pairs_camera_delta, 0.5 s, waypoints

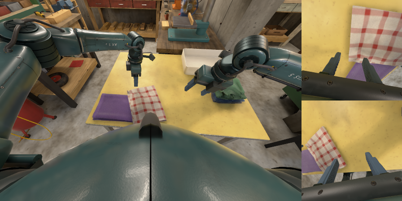R 192 -43 439, -23 34 91, 96 23 15, 69. L -86 -114 584, -11 61 79, 15 79 -59, 56. Base. Head 0 54. Camera 1324, 0 -58 -81

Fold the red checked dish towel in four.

R: position x=+0 y=+0 z=+0 | L: position x=+13 y=+41 z=+70 rotation rx=-6.6 ry=-4.1 rz=-5.6 | base forward=+0 left=+0 turn_left=+0.0 | head pan=+0.0 tilt=-0.1
